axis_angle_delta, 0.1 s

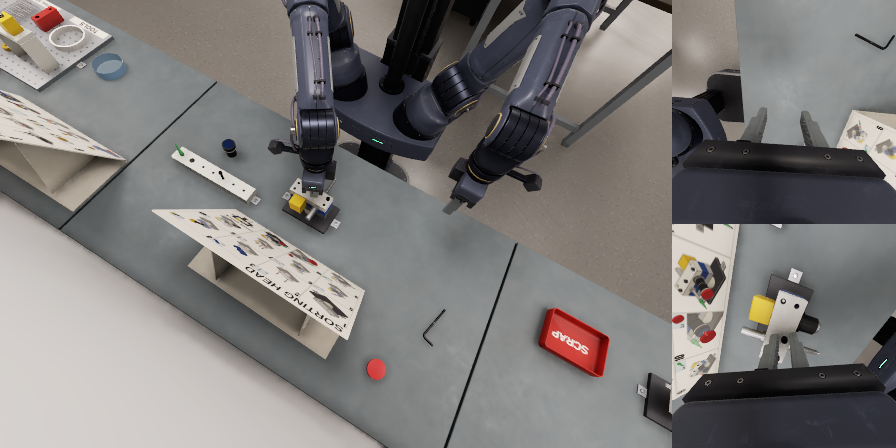R 508 18 969, 0 1 -100, -91 -41 0, 15. L 403 319 1057, 0 0 -100, 100 0 0, 48. Base. Camera 838 204 1648, -37 -13 -92, -50 86 9

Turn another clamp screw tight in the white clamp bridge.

right position: 0.0 0.0 0.0; rotation: 0.00 0.00 1.00 30.5
left position: 0.0 0.0 0.0; gripper: 4.7
base: 0.0 0.0 0.0
